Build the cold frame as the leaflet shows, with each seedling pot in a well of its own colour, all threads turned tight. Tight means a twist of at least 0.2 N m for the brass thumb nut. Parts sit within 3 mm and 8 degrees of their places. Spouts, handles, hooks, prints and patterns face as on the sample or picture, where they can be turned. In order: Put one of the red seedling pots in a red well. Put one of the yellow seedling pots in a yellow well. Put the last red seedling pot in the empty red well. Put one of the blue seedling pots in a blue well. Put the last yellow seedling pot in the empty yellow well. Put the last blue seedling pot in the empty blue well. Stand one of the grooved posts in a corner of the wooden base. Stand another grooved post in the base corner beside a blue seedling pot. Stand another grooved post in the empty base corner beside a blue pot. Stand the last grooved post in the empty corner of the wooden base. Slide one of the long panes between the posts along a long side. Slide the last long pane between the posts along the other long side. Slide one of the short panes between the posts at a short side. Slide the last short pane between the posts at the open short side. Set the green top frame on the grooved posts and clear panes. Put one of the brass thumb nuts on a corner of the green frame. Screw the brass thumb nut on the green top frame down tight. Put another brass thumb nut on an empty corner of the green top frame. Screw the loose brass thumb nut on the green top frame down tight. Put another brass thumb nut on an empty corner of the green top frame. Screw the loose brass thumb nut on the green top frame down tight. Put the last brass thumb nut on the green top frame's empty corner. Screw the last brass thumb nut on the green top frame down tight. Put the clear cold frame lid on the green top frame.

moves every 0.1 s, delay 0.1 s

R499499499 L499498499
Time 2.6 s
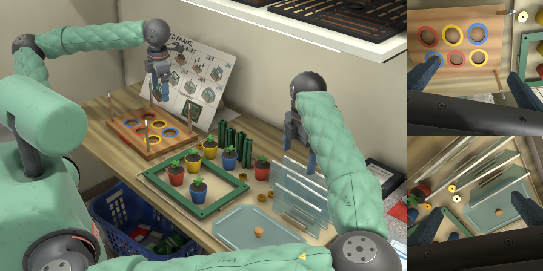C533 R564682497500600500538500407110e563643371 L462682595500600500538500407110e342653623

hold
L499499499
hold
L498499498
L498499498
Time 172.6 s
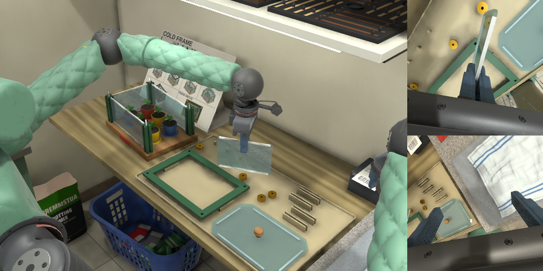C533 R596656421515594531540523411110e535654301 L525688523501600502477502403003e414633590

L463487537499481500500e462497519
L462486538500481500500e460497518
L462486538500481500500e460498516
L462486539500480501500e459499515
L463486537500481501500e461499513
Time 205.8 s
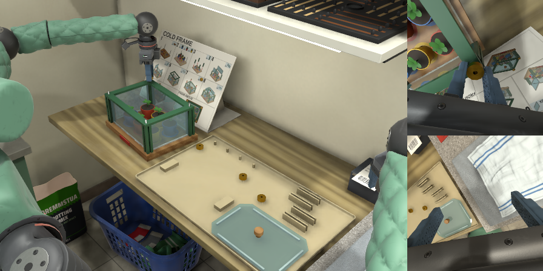C533 R596655421515594531540523411110e535654300 L447692646500600500523500597025e325641606

L499499499500555500500e509503502
L499499500500556500500
L499499500500558500500e506502501
L499499500500558500500
L499499500500557500500e508503502
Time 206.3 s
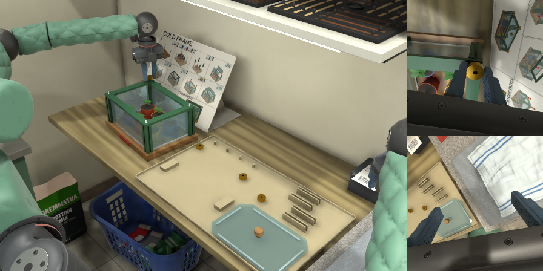C533 R596655421515594531540523411110e535654301 L447692645500600500598500522025e326643607

L499499500500557500500
L499499500500557500500e508503502
L499499500500557500500
L499499500500557500500e506501501
L500499500499557500500
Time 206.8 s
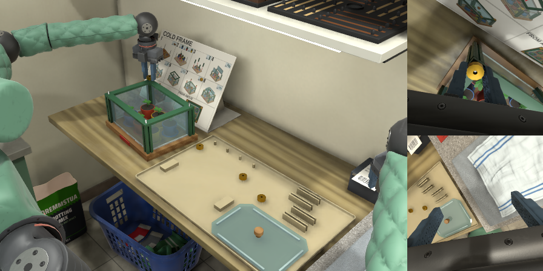C533 R596656421515594531540523411110e535654301 L446692645500600500577500436025e326645607

L500499500500558500500
L500499500500556499500e508503502
L500499499500556499500
L500499499500556499500e508502502
L500499499500557500500
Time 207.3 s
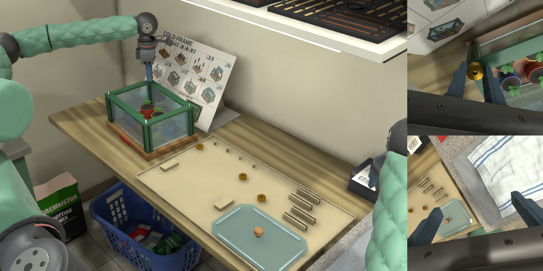C533 R596655422515594531540523411110e535654301 L447692646500600500474500403025e326646607

L500499499500557500500e506502501
L499499499500557500500
L499499500500556500500e505503501
L499499500500556499500
L499499500500558500500e506501501
